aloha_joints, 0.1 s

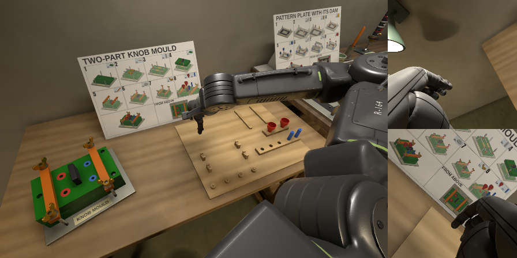R joints 122 81 -128 134 53 -70 77, 440 -313 132, 0 0 -100, 96 -27 0, 37, tips 13 6 104, 13 73 105, 5 36 62, -8 34 55, -18 33 50. L joints -6 118 25 109 104 -64 33, 476 342 345, 0 0 -100, -100 0 0, 81, tips 13 10 103, 18 -89 104, 3 -90 105, -11 -90 102, -24 -88 86. Torso joints 665. Base. Head -38 46. Camera 116 -51 537, 55 -43 -72, -62 -78 0
[-0.110, 2.067, 0.439, 1.910, 1.810, -1.110, 0.572, 1.00, 0.013, 0.010, 0.103, 0.018, -0.089, 0.104, 0.003, -0.090, 0.105, -0.011, -0.090, 0.102, -0.024, -0.088, 0.086, 2.129, 1.411, -2.226, 2.347, 0.925, -1.227, 1.336, 0.45, 0.013, 0.006, 0.104, 0.013, 0.073, 0.105, 0.005, 0.036, 0.062, -0.008, 0.034, 0.055, -0.018, 0.033, 0.050, 0.665, 0.000, 0.000, 0.000, -0.669, 0.797]

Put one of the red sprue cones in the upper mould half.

[-0.111, 2.069, 0.439, 1.910, 1.809, -1.109, 0.572, 1.00, 0.013, 0.010, 0.103, 0.018, -0.089, 0.104, 0.003, -0.090, 0.105, -0.011, -0.090, 0.102, -0.024, -0.088, 0.086, 2.117, 1.709, -2.153, 2.304, 0.941, -1.234, 1.045, 0.46, 0.012, 0.006, 0.104, 0.013, 0.073, 0.105, 0.005, 0.036, 0.062, -0.008, 0.034, 0.055, -0.018, 0.033, 0.050, 0.665, 0.000, 0.000, 0.000, -0.668, 0.797]
